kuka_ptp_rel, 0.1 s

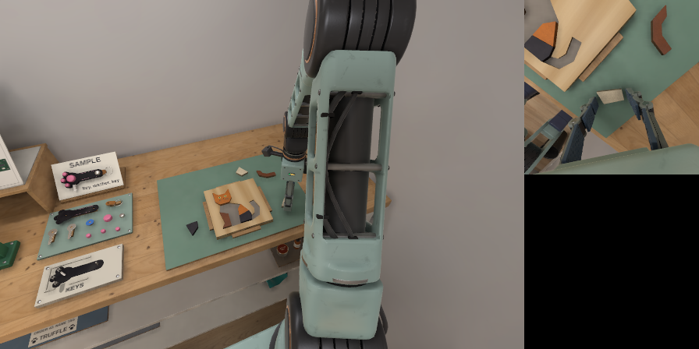R joints 24 31 2 113 -2 36 -79, 442 -166 36, -1 0 -100, 86 -52 -1, 64. Torso joints 395. Base. Camera -4 105 654, 66 -26 -71, -37 -93 0

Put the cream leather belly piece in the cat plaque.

PTP_REL {A1 0.01, A2 -0.11, A3 0.00, A4 0.23, A5 -0.01, A6 -0.37, A7 0.01}
GRIP(45.5)
